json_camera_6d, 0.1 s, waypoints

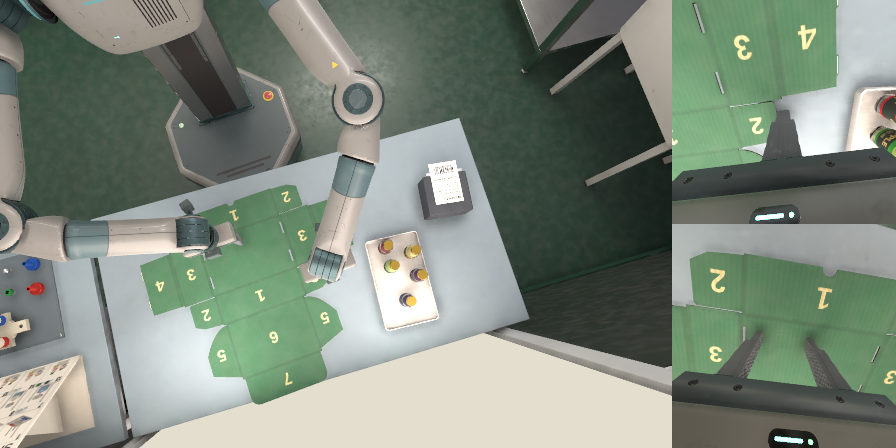R -312 61 1121, 0 15 99, 94 -34 5, 73. L -19 122 1114, 0 15 99, 94 -34 5, 0. Base. Camera 1132, 0 -15 -99
{"right": {"position": [-0.312, 0.061, 1.121], "rotation": [-0.341, -0.929, 0.146, 0.940, -0.337, 0.050], "gripper": 0.073}, "left": {"position": [-0.019, 0.122, 1.114], "rotation": [-0.338, -0.930, 0.142, 0.941, -0.335, 0.046], "gripper": 0.000}, "base": [0.000, 0.000, 0.000]}

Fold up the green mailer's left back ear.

{"right": {"position": [-0.311, 0.062, 1.132], "rotation": [-0.343, -0.929, 0.140, 0.939, -0.340, 0.050], "gripper": 0.073}, "left": {"position": [-0.029, 0.127, 1.083], "rotation": [-0.331, -0.933, 0.140, 0.932, -0.301, 0.200], "gripper": 0.000}, "base": [0.000, -0.001, -0.001]}
